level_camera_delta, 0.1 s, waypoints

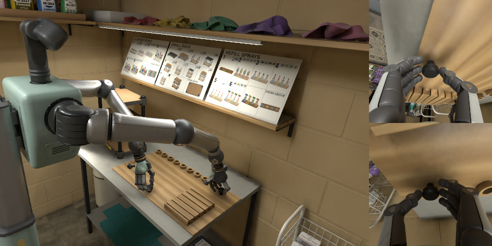R 240 795 1085, 24 95 21, -65 0 76, 34, tips 0 -26 145, 23 25 147, 0 25 147, -23 25 146. L -141 796 1085, 30 94 -15, 48 -1 88, 34, tips 0 27 145, 23 -24 147, 0 -25 147, -23 -24 146. Base. Camera 1619, 2 37 93, 100 -6 0

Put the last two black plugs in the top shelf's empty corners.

R500497500500499499482t500508497i500496499m500494498r500496499 L500497500500500501483t500483494i500508497m500510497r500508497 B500499500
